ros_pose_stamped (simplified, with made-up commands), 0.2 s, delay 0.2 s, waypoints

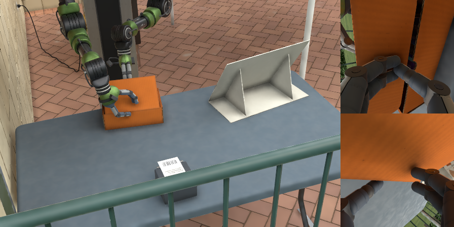R 617 -6 839, -14 71 -69, -46 58 68, 40, tips 0 -29 145, 12 28 147, -12 28 146. L 455 9 853, 83 -7 -55, -55 4 -83, 0, tips 0 4 144, 12 -4 145, -12 -4 146. Base. Camera 2191 -147 1876, -81 16 -57, 23 97 -5
right_pose: {position: {x: 0.6169, y: -0.0058, z: 0.8385}, orientation: {x: -0.245, y: 0.887, z: 0.390, w: 0.030}}
right_gripper: {position: 0.0397}
right_thumb: {thumb_x: 0.0000, thumb_y: -0.0290, thumb_z: 0.1454}
right_index: {index_x: 0.0115, index_y: 0.0278, index_z: 0.1466}
right_middle: {middle_x: -0.0115, middle_y: 0.0279, middle_z: 0.1462}
left_pose: {position: {x: 0.4550, y: 0.0091, z: 0.8532}, orientation: {x: -0.597, y: 0.648, z: -0.348, w: 0.320}}
left_gripper: {position: 0.0000}
left_thumb: {thumb_x: 0.0000, thumb_y: 0.0036, thumb_z: 0.1441}
left_index: {index_x: 0.0115, index_y: -0.0044, index_z: 0.1454}
left_middle: {middle_x: -0.0115, middle_y: -0.0039, middle_z: 0.1456}
base: {forward: 0.0000, left: 0.0000, turn_left: 0.000}

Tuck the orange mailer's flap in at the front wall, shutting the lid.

right_pose: {position: {x: 0.6116, y: -0.0057, z: 0.8311}, orientation: {x: -0.278, y: 0.880, z: 0.372, w: 0.100}}
right_gripper: {position: 0.0375}
right_thumb: {thumb_x: 0.0000, thumb_y: -0.0290, thumb_z: 0.1458}
right_index: {index_x: 0.0115, index_y: 0.0251, index_z: 0.1464}
right_middle: {middle_x: -0.0115, middle_y: 0.0283, middle_z: 0.1462}
left_pose: {position: {x: 0.4434, y: 0.0103, z: 0.8432}, orientation: {x: -0.598, y: 0.650, z: -0.345, w: 0.317}}
left_thumb: {thumb_x: 0.0000, thumb_y: 0.0045, thumb_z: 0.1438}
left_index: {index_x: 0.0115, index_y: -0.0046, index_z: 0.1455}
left_middle: {middle_x: -0.0115, middle_y: -0.0041, middle_z: 0.1457}
base: {forward: -0.0005, left: -0.0005, turn_left: 0.001}
